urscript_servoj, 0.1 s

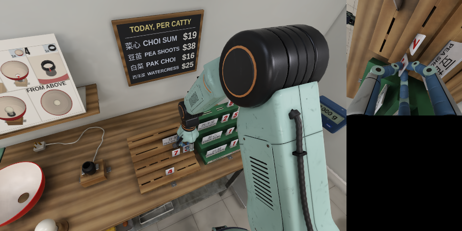R joints -8 28 116 -3 30 -1, 418 62 884, -1 -1 -100, 98 20 -1, 9, tips 0 -12 147, 10 6 146, -12 7 146. Torso joints 285. Base. Head -10 48. Camera 49 196 1535, 66 -12 -74, -18 -98 0
servoj([-0.1441, 0.4820, 2.0199, -0.0438, 0.5256, -0.0197])
rq_move(238)
set_thumb([0.000, -0.012, 0.147])
set_index([0.010, 0.006, 0.146])
set_middle([-0.012, 0.007, 0.146])
set_torso([0.285])
set_base([0.000, 0.000, 0.0000])
set_head([-0.1809, 0.8400])

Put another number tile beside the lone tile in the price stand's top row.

servoj([-0.1447, 0.4841, 2.0217, -0.0445, 0.5216, -0.0187])
rq_move(250)
set_thumb([0.000, -0.010, 0.147])
set_index([0.009, 0.005, 0.147])
set_middle([-0.008, 0.005, 0.146])
set_head([-0.1809, 0.8424])
